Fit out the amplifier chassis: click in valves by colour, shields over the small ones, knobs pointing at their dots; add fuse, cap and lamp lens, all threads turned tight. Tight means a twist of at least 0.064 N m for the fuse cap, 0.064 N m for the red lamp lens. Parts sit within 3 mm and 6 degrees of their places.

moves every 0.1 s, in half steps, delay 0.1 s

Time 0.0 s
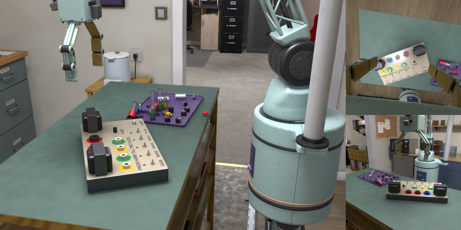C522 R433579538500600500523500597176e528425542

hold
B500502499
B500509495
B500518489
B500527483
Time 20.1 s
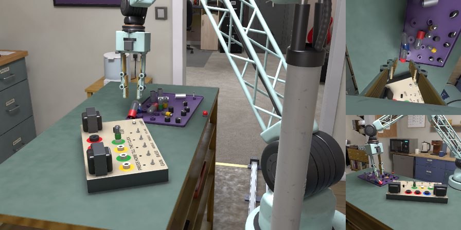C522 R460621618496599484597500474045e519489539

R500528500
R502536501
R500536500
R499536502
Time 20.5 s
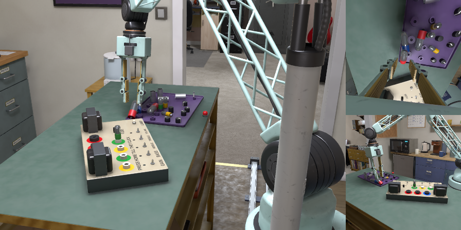C522 R460627618495598482596500473045e518492542

R500530500
R501522498
R500514500
hold
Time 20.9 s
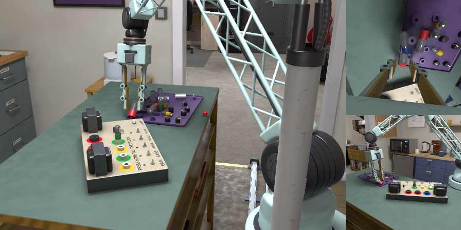C522 R460634618495598482596500473045e517494544

R500502500
R500500500500500500460
R500500500500500500460
R500500500500500500460
R500500500500500500460
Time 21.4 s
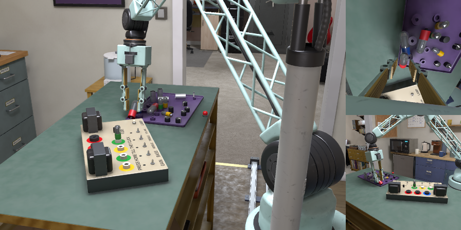C522 R460635618495598482596500473041e516494544

hold
hold
hold
hold
R500486500
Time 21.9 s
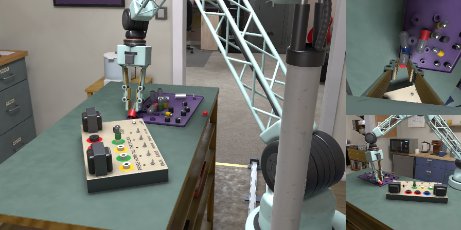C522 R460635618495598482596500473029e516494544

R500468500501500498500
R501448498504504495500
R499436497509508493500
R497416490515512489500
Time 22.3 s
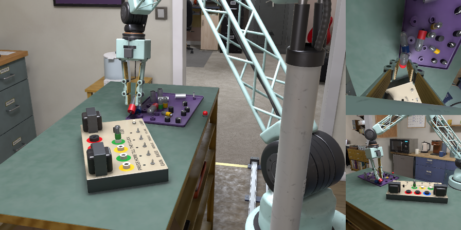C522 R460627618496599485596499471029e517492541

R491404479519516484500
R485406457521520480500
R477420439521520480500
R470440421522518483500
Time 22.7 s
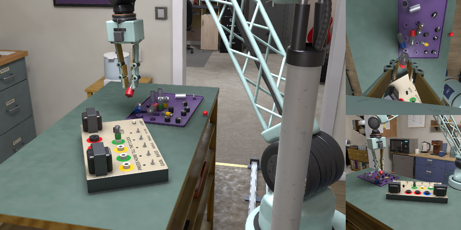C522 R457607612506600499590494458029e518481526

R463456410520518482500
R463470405520520482500
R462478403518520482500
R461486398518520482500
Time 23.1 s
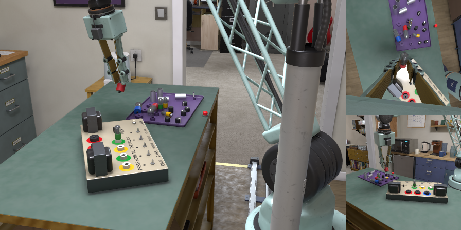C522 R450598592519597514582492444029e513472507

R463494399518520482500
R463500401518520483500
R463506399518520483500
R463512401518520483500
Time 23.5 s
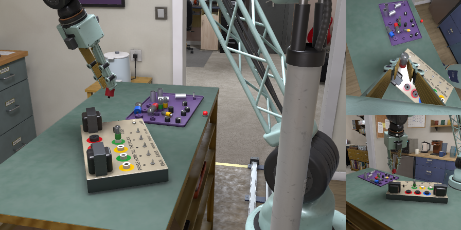C522 R441597570534591525572493431029e505471492

R463518401518520482500
R464530403518520482500
R466544408518520482500
R473560429516520483500
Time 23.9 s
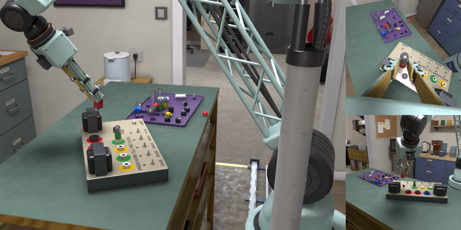C522 R433602549549581534560497420029e490476482

R482570449514518486500
R491566475508514490500
R496552490505508493500
R501536498
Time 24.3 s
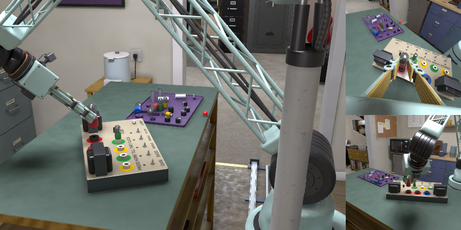C522 R429615539561571536551500414029e473488479

R501524498
R502512501
R500504500499500502500
hold
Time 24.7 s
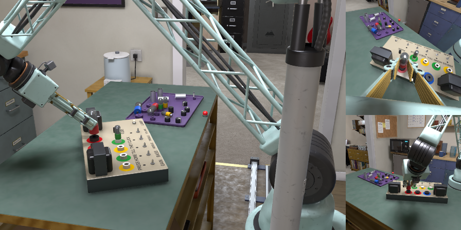C522 R430620539561571535550500413029e469491480

hold
hold
R500506500
R498510499
R498512499
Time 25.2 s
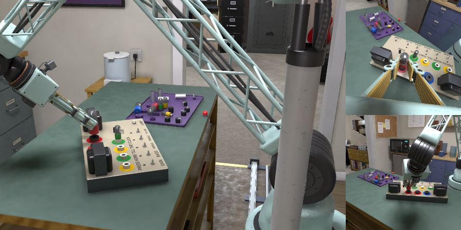C522 R430620539561571535550500413029e469491480

R498510499
R500510500
R500512500
R500514500
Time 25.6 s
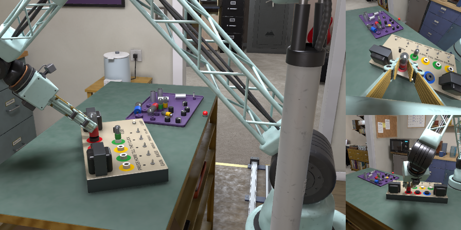C522 R429622539561571535550500413029e468492480

R502516501499500502500
R502520501
R502522501
hold
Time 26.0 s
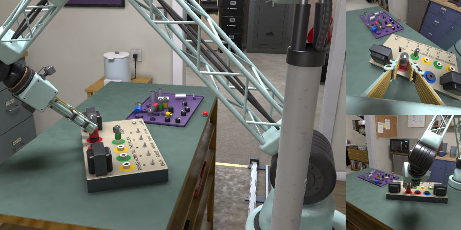C522 R429623539561570536550501413029e467493480

R500516500
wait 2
R500508500
R500502500497500503510
hold
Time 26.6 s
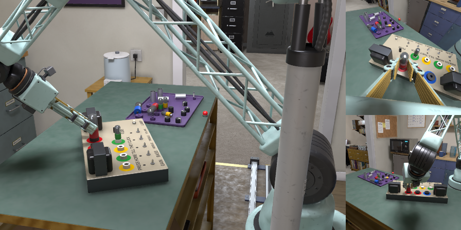C522 R429623539562570536550501413029e467493480

hold
hold
hold
hold
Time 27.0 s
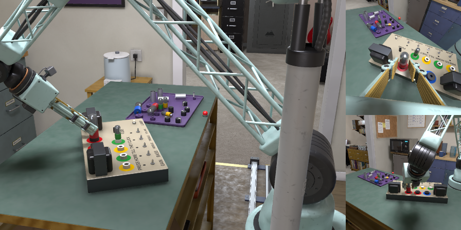C522 R429624539561571535550500413039e467493480

hold
R500486500
R500470500
R500452500
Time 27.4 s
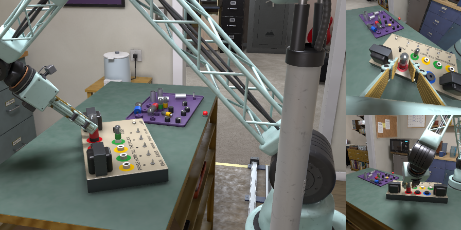C522 R429623539561571535550500413039e468492480

R501442503500502500500
R511432511500508500500
R520428525501516503491
R538444550501522503500
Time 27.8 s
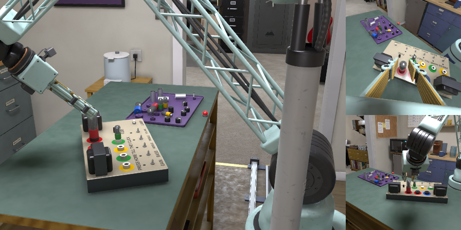C522 R431608541561572533547501412039e474487480

R553468571499526502500
R561486583499530502500
R563492584501530503500
R561496583504526502500
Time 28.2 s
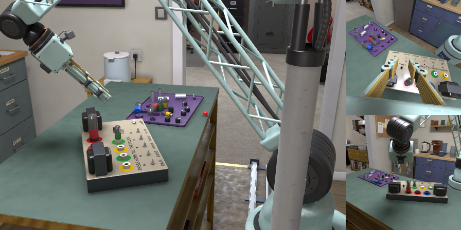C522 R442601556564574519527501404039e481484491

R562500581502524501500
R562502581501526503500
R561504583503526503500
R560506580503526503500
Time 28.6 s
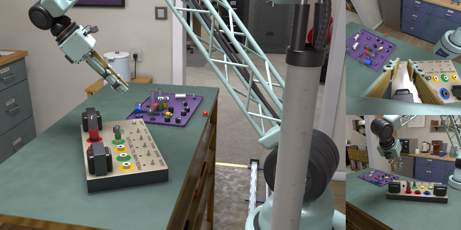C522 R454601572565576507509501400030e488486505

R560510580503526503500
R562512581501526503500
R559516582501526503500
R560520580504526502500
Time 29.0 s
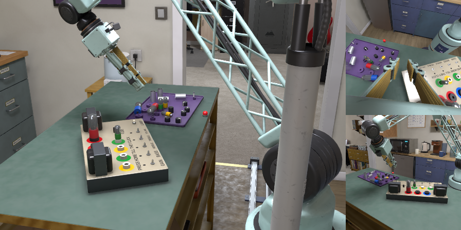C522 R470603592562578491485501401030e494490521

R561524579504526502500
R559528578503524503500
R557538577501524503500
R552550569501526503500
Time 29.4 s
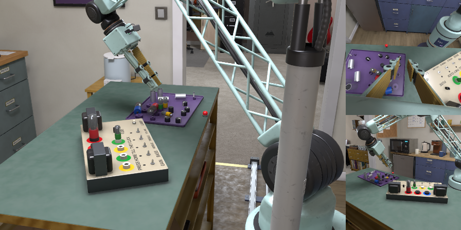C522 R483609609557580479464501407030e501497537

R545564564503526503500
R533578546503524503500
R521586528503524503500
R510574513503518503500
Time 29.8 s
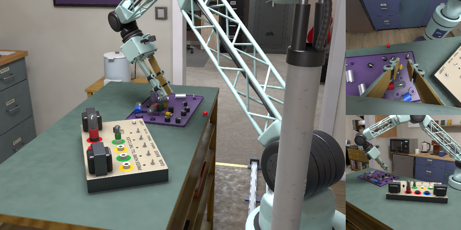C522 R492624621549581468446500416030e507509554

R503554503503512503500
R498536499
R500526500
R500510500502500501500
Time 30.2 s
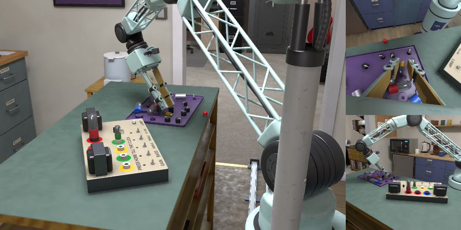C522 R493635622546581464439500421030e508515560

hold
hold
hold
hold
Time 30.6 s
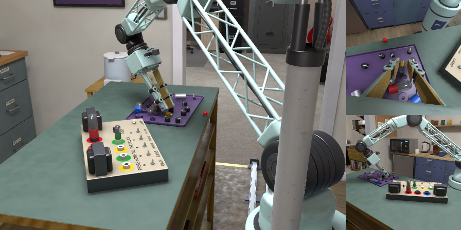C522 R493635622546582465439500421030e508515560

R500508500
R500516500
R500524500
R500524500
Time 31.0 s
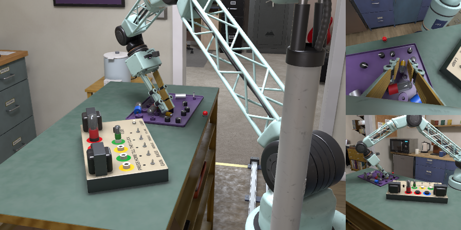C522 R493638622546582465439500421030e508516560

R500520500
R500512500
hold
hold
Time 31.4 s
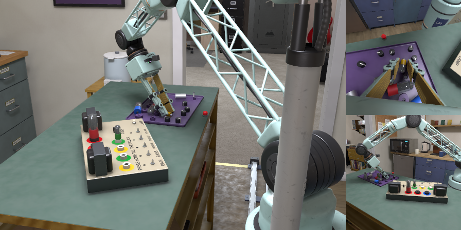C522 R493641622546582465439500421030e507517561

R500500500500500500469
hold
hold
hold
hold
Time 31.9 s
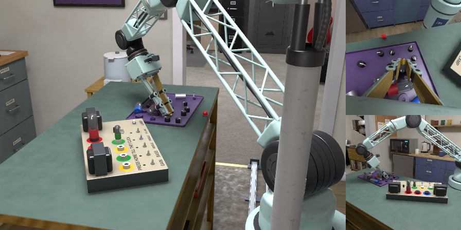C522 R493642622546582465439500421020e507518562

hold
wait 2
R500486500
R500470500501498503500
R499454497501494513500
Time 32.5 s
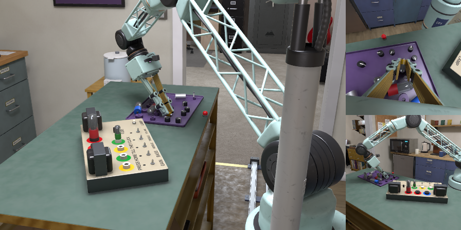C522 R493641622546582465439500421019e507517561

R497444492502490522500
R493440475501486529500
R487444458502484533500
R484456444502482533500
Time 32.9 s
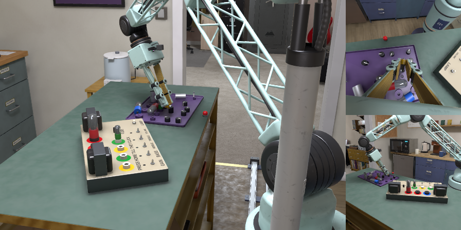C522 R492629620536588469446493416019e514504553

R481466436502482533500
R478476431501484535500
R477482428499484534500
R477486428499484534500
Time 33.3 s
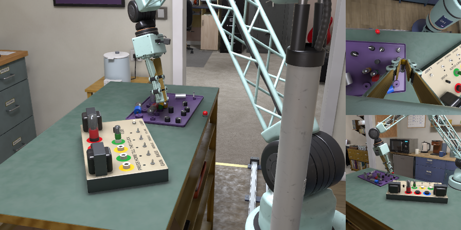C522 R488622606518595476461484409019e523485536

R477490428499482534500
R478490426498482536500
R478492426498484536500
R480492427499484534500
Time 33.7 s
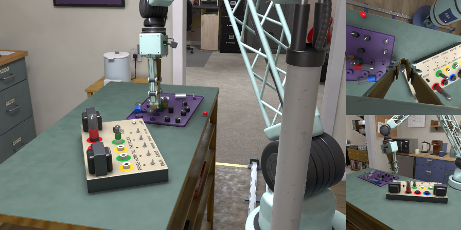C522 R483620590497598478479478405019e532473522

R479494429499482534500
R478496426499482534500
R478498426499482534500
R478498426499482534500
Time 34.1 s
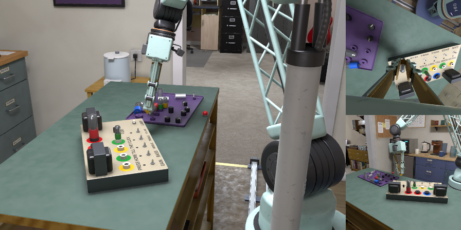C522 R478618574476595478498477403019e540465510

R478500426497482533500
R478500426497480535500
R477500428498480536500
R477502428499482534500
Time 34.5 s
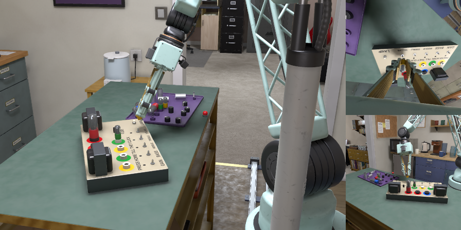C522 R473618558457587475517481403019e546461504

R478504426498482532500
R477506428497480533500
R479506429497480533500
R478510431497480533500
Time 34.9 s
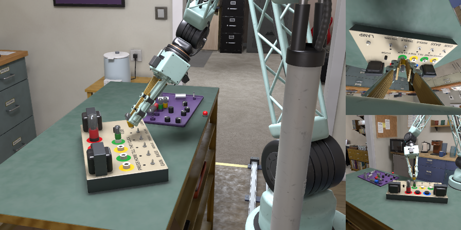C522 R468619542441575469534489407019e547461504

R479514433498482532500
R484520450498486525500
R489520468499488519500
R493520484497492512500
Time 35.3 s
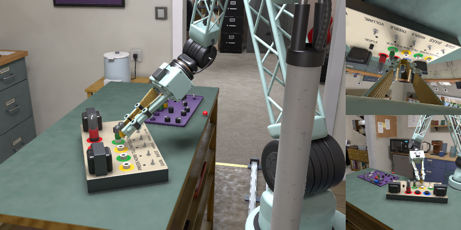C522 R464622528430561463546499411019e544465511

R497520492
R501514498
hold
hold
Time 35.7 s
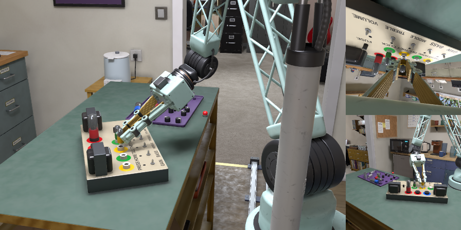C522 R463626526428557459549500413019e542469519

hold
hold
R500504500
R498510499502500501500
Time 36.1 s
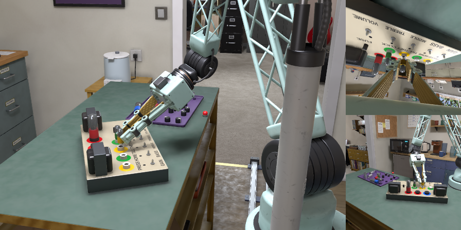C522 R463626526429557459549500413019e542468519

R498512499
R500510500
R502510501
R500512500
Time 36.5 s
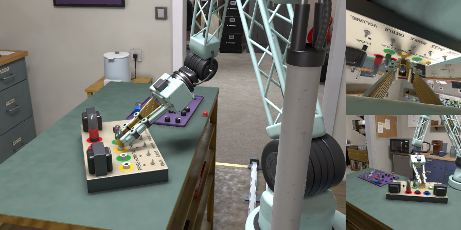C522 R463628526428557460549501413019e541470520

R500514500
R500516500
R500518500
R500516500
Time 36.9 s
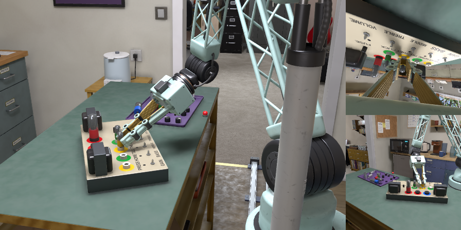C522 R463629526428556460549501413019e540471523

R500516500
hold
hold
R500508500
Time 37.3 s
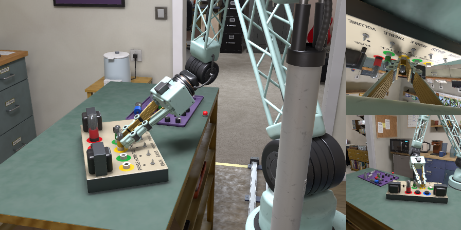C522 R463630526427555459549501413019e540472524

R500502500502500494510
R500502500502500494509
hold
hold
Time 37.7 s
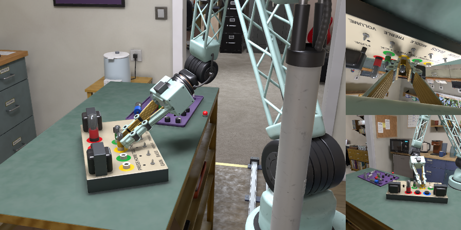C522 R463630526428556459550501413020e540471523

hold
hold
hold
hold
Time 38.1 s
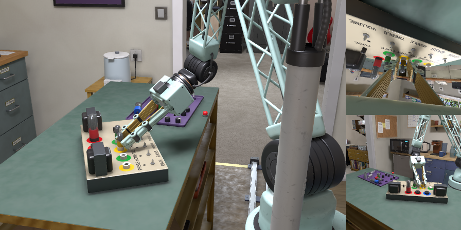C522 R463630526429558460550501413028e540471522

R500486500
R500468500
R501450498
R500442504
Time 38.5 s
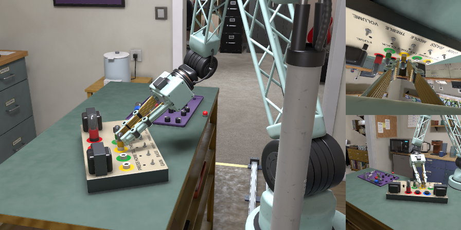C522 R463625526429558460549501413028e541469519

R501440524503492499500
R501446552505482498516
R497464581508476497500
R497480598509474495500
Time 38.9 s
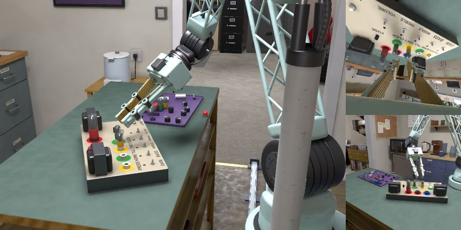C522 R463612533434561456557503418031e546463509

R496492606509472495500
R498498605510472496500
R500502606510474496500
R498502605510476496500
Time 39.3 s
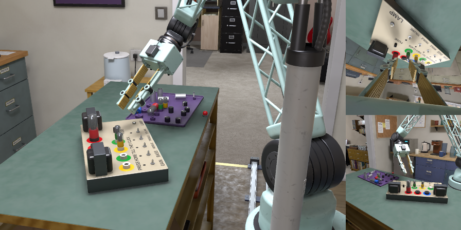C522 R463610556448567448573504432044e542470521

R497506609512476496500
R498506607512474496500
R500508606512474496500
R498510605510474496500
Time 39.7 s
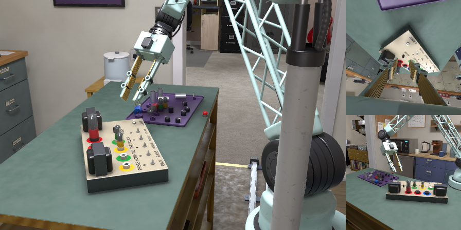C522 R463610579462574444586506449044e535480535

R498512605510474496500
R498516607512474496500
R498516605512476496500
R498520605512476496500
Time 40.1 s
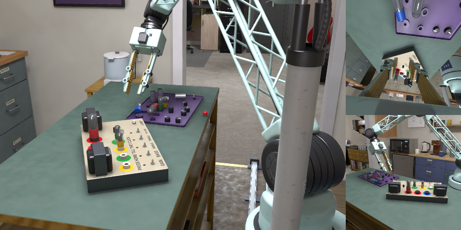C522 R463612600475579443594505466044e528494550

R498526605511474494500
R498532601511474494500
R497546592511474494500
R500556580512474496500
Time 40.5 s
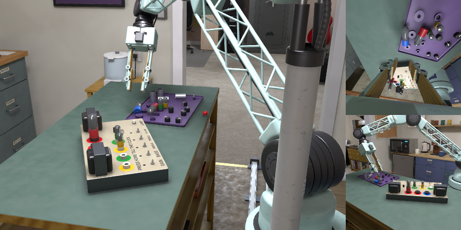C522 R463616623489584446599503485044e520513565

R499560551510480497500
R501552524508486497500
R501540509
R499528502
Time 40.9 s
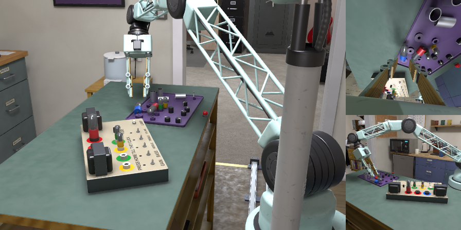C522 R464628635500587451600500501044e514528572

R500514500
hold
hold
hold
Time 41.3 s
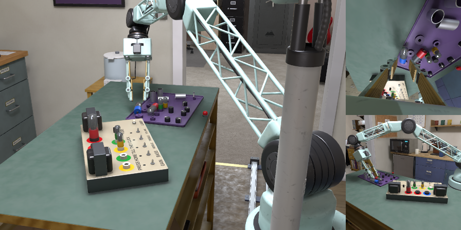C522 R464630635501587451600500501044e513529573

hold
R499510497
R497522497497502501500
R498532499
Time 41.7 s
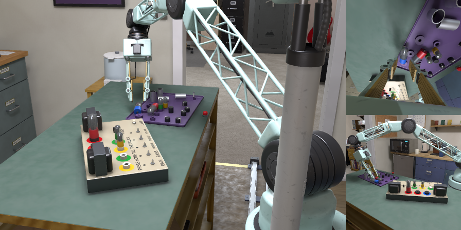C522 R463631635500588452600500501044e513528572

R500534500498502499500
R500526500
R500518500
hold
